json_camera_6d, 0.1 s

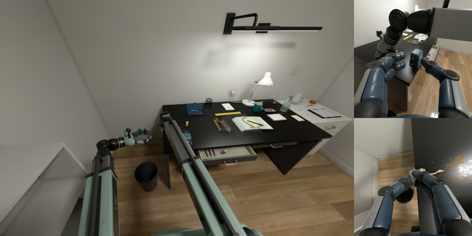R -123 64 1049, -17 31 94, 99 7 15, 0, tips 0 -7 146, 12 6 148, -12 5 147. L -183 108 757, 82 -18 54, 55 50 -67, 30, tips 0 24 146, 12 -23 146, -12 -23 146. Camera 1535, 0 -80 -60
{"right": {"position": [-0.123, 0.064, 1.049], "rotation": [0.019, -0.949, 0.315, 0.986, 0.071, 0.154], "gripper": 0.000, "thumb": [0.000, -0.007, 0.146], "index": [0.012, 0.006, 0.148], "middle": [-0.012, 0.005, 0.147]}, "left": {"position": [-0.183, 0.108, 0.757], "rotation": [0.147, -0.846, -0.513, 0.547, 0.502, -0.670], "gripper": 0.030, "thumb": [0.000, 0.024, 0.146], "index": [0.012, -0.023, 0.146], "middle": [-0.012, -0.023, 0.146]}}

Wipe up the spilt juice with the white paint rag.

{"right": {"position": [-0.119, 0.026, 1.011], "rotation": [-0.006, -0.934, 0.356, 0.981, 0.064, 0.184], "gripper": 0.000, "thumb": [0.000, 0.005, 0.141], "index": [0.012, -0.005, 0.143], "middle": [-0.012, -0.003, 0.143]}, "left": {"position": [-0.183, 0.108, 0.757], "rotation": [0.148, -0.846, -0.513, 0.547, 0.502, -0.670], "gripper": 0.030, "thumb": [0.000, 0.025, 0.145], "index": [0.012, -0.023, 0.146], "middle": [-0.012, -0.023, 0.146]}}
